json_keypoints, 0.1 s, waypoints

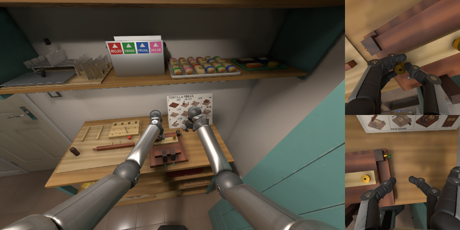R 700 -133 173, 30 -4 -95, 14 -99 8, 27, tips 0 -23 145, 23 101 130, 0 22 147, -23 101 131. L 668 106 107, 0 2 -100, -35 -94 -1, 15, tips 0 13 142, 23 -1 140, 0 -20 146, -23 -16 146. Base. Head 0 41. Camera 142 -1 811, 75 0 -66, 0 -100 0
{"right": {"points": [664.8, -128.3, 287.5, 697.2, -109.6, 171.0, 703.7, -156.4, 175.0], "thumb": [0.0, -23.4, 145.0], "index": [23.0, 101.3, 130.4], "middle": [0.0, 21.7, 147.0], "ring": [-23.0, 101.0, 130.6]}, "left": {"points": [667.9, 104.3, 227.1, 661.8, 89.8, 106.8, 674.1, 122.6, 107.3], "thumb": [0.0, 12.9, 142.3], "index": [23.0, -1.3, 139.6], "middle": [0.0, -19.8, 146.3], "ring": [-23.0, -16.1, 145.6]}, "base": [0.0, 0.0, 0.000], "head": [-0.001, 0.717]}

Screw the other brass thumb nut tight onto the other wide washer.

{"right": {"points": [664.8, -127.8, 287.6, 697.5, -109.7, 171.2, 703.9, -156.3, 175.3], "thumb": [0.0, -23.6, 144.9], "index": [23.0, 103.1, 128.6], "middle": [0.0, 21.8, 146.9], "ring": [-23.0, 102.6, 129.0]}, "left": {"points": [665.1, 103.4, 228.0, 658.8, 97.4, 107.9, 672.5, 112.7, 108.2], "thumb": [0.0, -13.2, 127.0], "index": [23.0, -0.7, 139.1], "middle": [0.0, 3.4, 137.2], "ring": [-23.0, 1.7, 138.3]}, "base": [-0.1, 0.2, 0.001], "head": [-0.006, 0.718]}
